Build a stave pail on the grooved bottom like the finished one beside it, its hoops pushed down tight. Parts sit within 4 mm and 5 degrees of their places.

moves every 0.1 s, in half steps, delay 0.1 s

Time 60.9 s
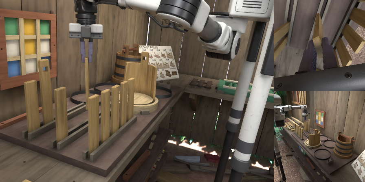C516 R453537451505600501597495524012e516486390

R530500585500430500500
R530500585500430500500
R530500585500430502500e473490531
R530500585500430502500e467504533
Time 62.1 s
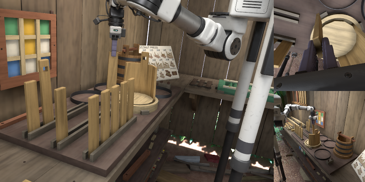C516 R471537506499600505481495598012e497480417

R531500592500430500500e472492582
R528500585502434500500e474500578
R525502575502442500500e477508570
R518510560502452500500e484506559
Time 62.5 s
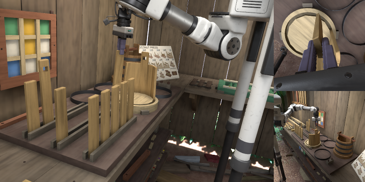C516 R478537527497600504433495574012e489480437

R515520546500464500500
R509530527500478500500
R503534512
R500524502
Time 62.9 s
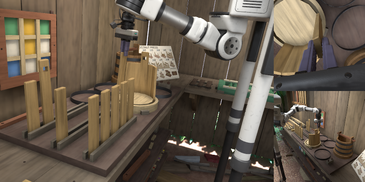C516 R481542535496600503418495557012e488481444

hold
hold
R500500498
hold
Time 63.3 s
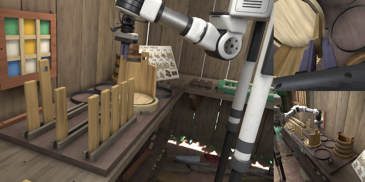C516 R481544535496600503418495557012e488482443

R500504500
R500508500
R502510502
R502510502
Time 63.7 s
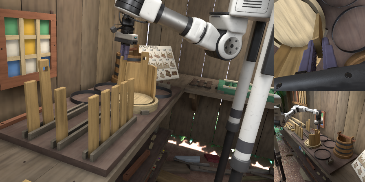C516 R481545535496600503418495557012e487482443

R502510502
R502510500
R500510500
R500510500
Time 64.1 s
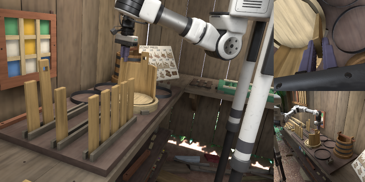C516 R481548535496600503418495557012e487483444

R500512502
R500516502
R500500500
hold
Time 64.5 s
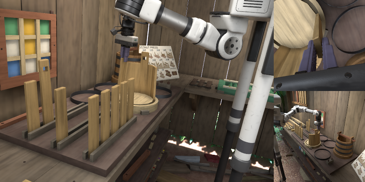C516 R481548535496600503418495557012e487483444

hold
hold
hold
hold
R500492500
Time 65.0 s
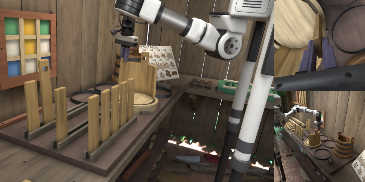C516 R481548535496600503418495557012e487483444

R502484500
hold
hold
hold
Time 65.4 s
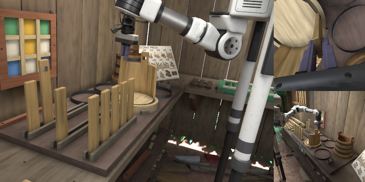C516 R481546535496600503418495557012e487482444

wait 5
R498502502
R498506502
R498508502
R500508502
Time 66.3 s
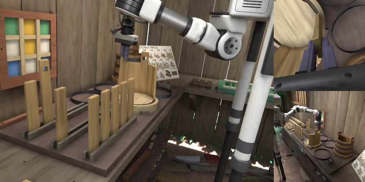C516 R481547536496600503418495557012e487483444

R500508500
R500510500
R500510500
R500510500
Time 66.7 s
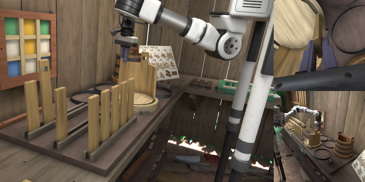C516 R481549536496600503418495557012e487484444

R500510500
R500512500
R500512500
R500510500
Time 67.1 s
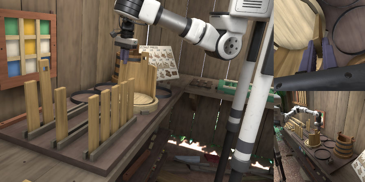C516 R481551536496600503418495557012e487485444

R500510500
R500510500
R500510500
R500510502
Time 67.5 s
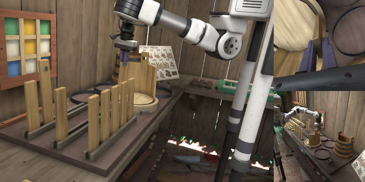C516 R481553536496600503418495557012e486486445

R500508500
R500504500
hold
hold
R500502500500500500521
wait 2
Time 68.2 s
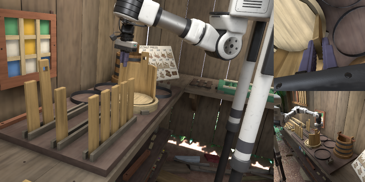C516 R481554536496600503418495557012e486486445

hold
hold
hold
R500500500
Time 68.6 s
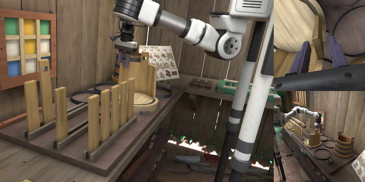C516 R481554536496600503418495557033e486486445

hold
hold
hold
R500488500
R500466498
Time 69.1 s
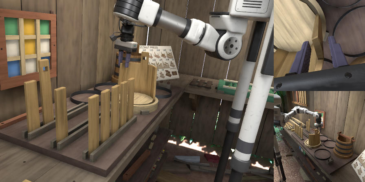C516 R481554536496600503418495557033e486486445

R495450489500498500500
R486448477
R472458455498496498500
R455472431498496498500
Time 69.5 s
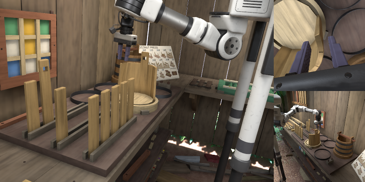C516 R478544531496600503417496556033e488481440

R445482412498496498500
R438486401498494498500e522506420
R436486397498494498500e524510424
R436488397498494498500
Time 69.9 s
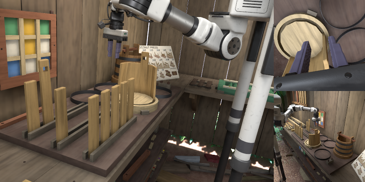C516 R466540511498600502415497553033e493482424

R436486397498494498500
R436486397498494498500
R436486397498496498500
R436486397498496498500
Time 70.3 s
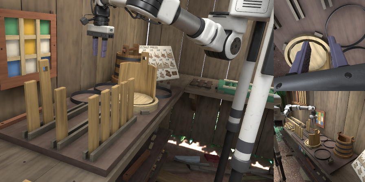C516 R452537489500600501413499550033e499483412

R436486397498494498500
R436486397496494498500
R436486397496494500500
R436486397498494500500e508512483
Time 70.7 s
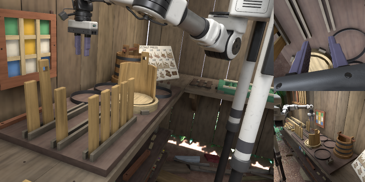C516 R439534467501600499411502546033e503483406

R436486397498494498500e503512490
R436486397498494498500
R436488399
R436490399498496500500
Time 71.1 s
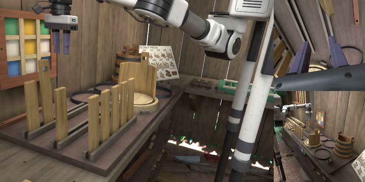C516 R425532446503600499410503543033e503485405

R441504406498494498500
R450520421498494498500
R460546440498496500500
R468570455498496500500
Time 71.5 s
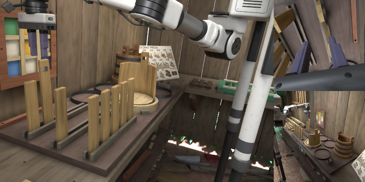C516 R415535428505600499408505539033e499488409

R479576468498496500500
R488562483
R494538495498498500500
hold
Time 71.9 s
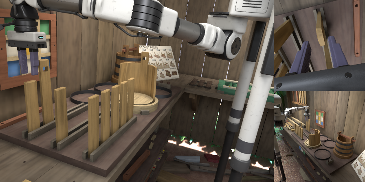C516 R412548424505600498407506537033e497495409

hold
R500500500
hold
R500510500
R500530502502500502500
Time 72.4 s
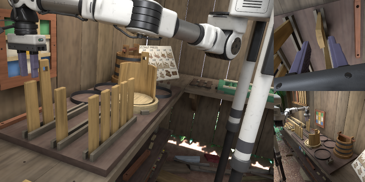C516 R412549424505600497407506537033e497495409

R502542502
R502540500500502500500
R500526500
R500512500
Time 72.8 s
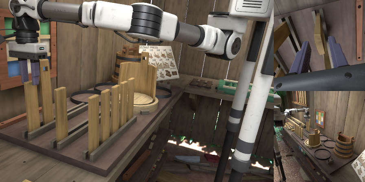C516 R412557424505600498408505538033e497499408

hold
hold
R500500500500500502467
hold
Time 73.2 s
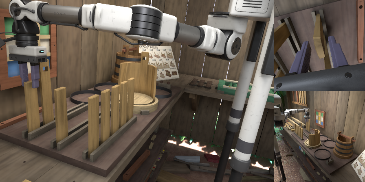C516 R412557424504600498408505538033e498499407

hold
hold
hold
hold
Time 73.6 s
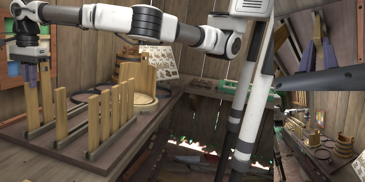C516 R412557424504600498408504538013e498499407

hold
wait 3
R500476500
R502452500
R509426495500506500500
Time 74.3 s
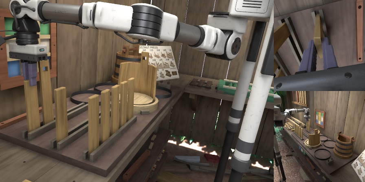C516 R412553424504600498408505538012e498497407

R519416490500512498500
R540428484500524498500
R560452484500538498500
R579476496500550498500
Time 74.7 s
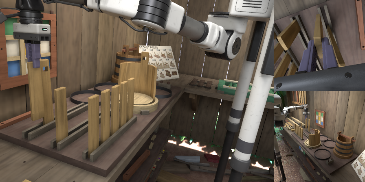C516 R420539421504600497415505553012e504489401

R591490515500560498500
R595498540500564498500
R591500559500564498500
R581502574500564498500
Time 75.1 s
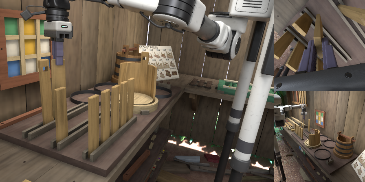C516 R438537429502600495447505584012e516486390

R572502582500566498500e516506485
R565502589500566498500e500510496
R559502592502566498500
R555500596502566498500
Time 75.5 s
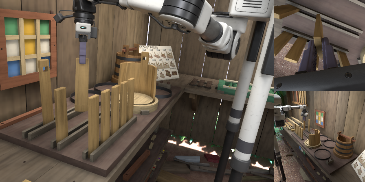C516 R452537446500600494491506599012e517487388

R552500598500566500500
R548500599500566500500
R546500601500568498500
R542500601500568498500
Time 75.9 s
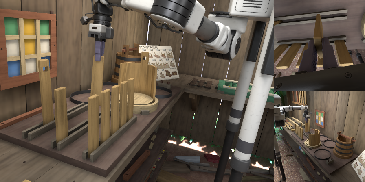C516 R463537467498600495539506592012e511487394

R540500601500566500500
R536500602502566500500
R534500602500568498500
R530500602500568498500
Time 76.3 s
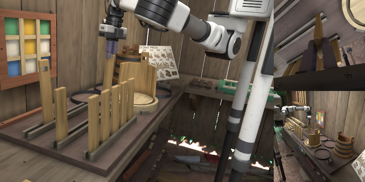C516 R471537488496600496578506562012e501488406

R526500601500566500500
R522498603502566500500
R520498602502566500500e458514582
R515500592500560500500
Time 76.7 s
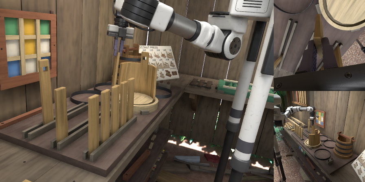C516 R476537510495600499598505518012e491489422

R510504579500552500500
R506512563500540500500
R503522547500530500500
R501530526500518500500
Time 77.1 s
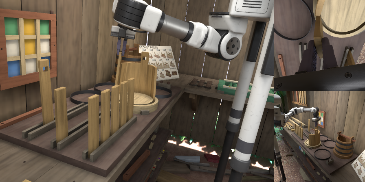C516 R477539524495600500599505487012e487492435

R501534510
R500522502
R500508500
hold
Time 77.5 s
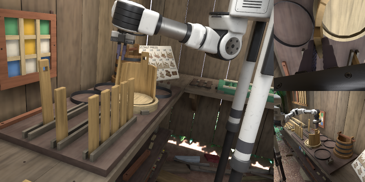C516 R477544525495600501599505484012e486494436

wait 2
R500504500
R502508502
R502510502
R502510502
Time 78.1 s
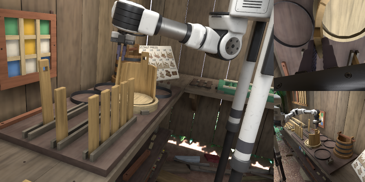C516 R477545526495600501599505484012e486495436

R500510502
R500510502
R500510502
R500510502
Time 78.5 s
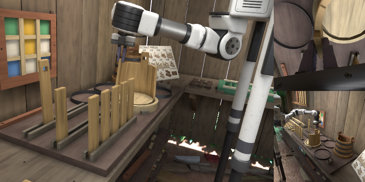C516 R478548526495600501599505484012e486496436

R500510500
R500510500
R500510500
R500510500
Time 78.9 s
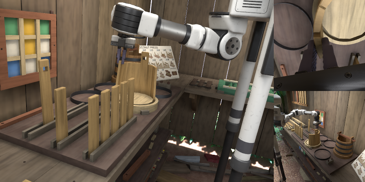C516 R478550526495600501599505484012e485497436

R500510500
R500510500
R500510500
R500510500
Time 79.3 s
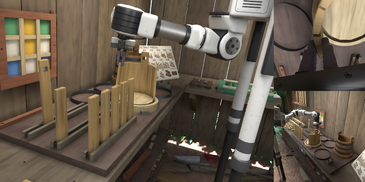C516 R478552526495600501599505484012e485498436

R500510500
R500510500
hold
hold
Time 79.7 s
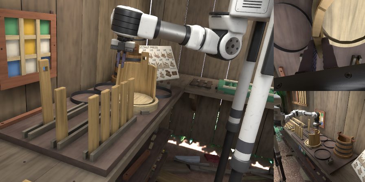C516 R478554526495600501599505484012e485499436

R500502500500500500521
hold
hold
hold
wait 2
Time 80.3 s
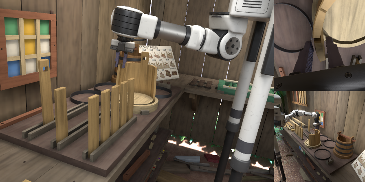C516 R478554526495600501599505484033e485499436

R500500500
hold
R500496500
R500476500
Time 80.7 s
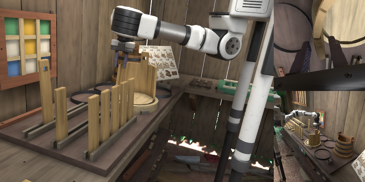C516 R478554526495600501599505484033e485499436

R502456496
R506450482500504498500
R510456463500506496500
R517472431498508496500
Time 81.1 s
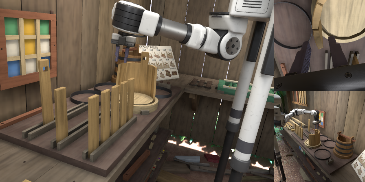C516 R479545522496600501598504482033e487494432

R526486406498510496500e529508412
R529494388499510494500
R530496382499510494500
R530496378499510494500e567500390
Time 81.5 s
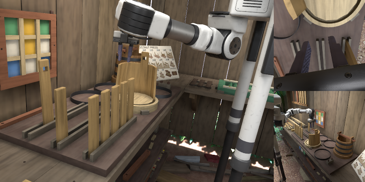C516 R484543501499600501597501475033e495496412

R532496379497512494500e581480390
R532496381497512494500
R531498389497510494500
R525508408499508494500e575510431
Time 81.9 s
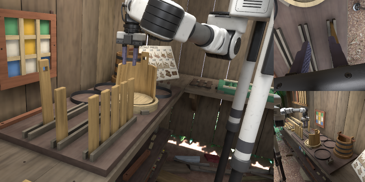C516 R491542476502600500595498467033e512496391

R519520432498508496500e565488452
R510532461498506496500e541486472
R504536480498504498500e517502488
R501526494498502498500
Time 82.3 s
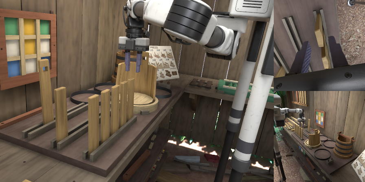C516 R494547466505600499593495463033e522495383

hold
hold
hold
hold
R498520498
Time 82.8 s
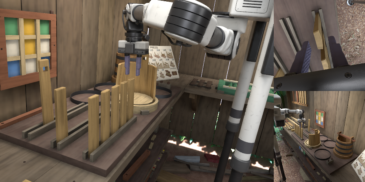C516 R494549466506600498593494463033e522496383

R498540496
R498544496502498502500
R498534498
R500518498
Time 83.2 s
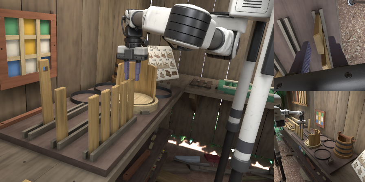C516 R493556466505600499593495464033e522500382

hold
hold
R500500500500500500467
hold
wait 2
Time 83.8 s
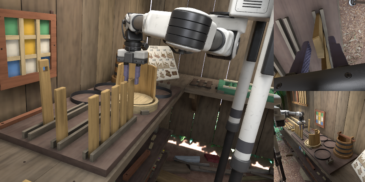C516 R493557466504600499593495464033e522500382

hold
hold
hold
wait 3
R500476500
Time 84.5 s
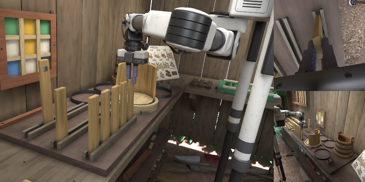C516 R493557466505600499593495464012e522500382

R500450502
R505426509500498500500
R512418521
R524430543500496500500
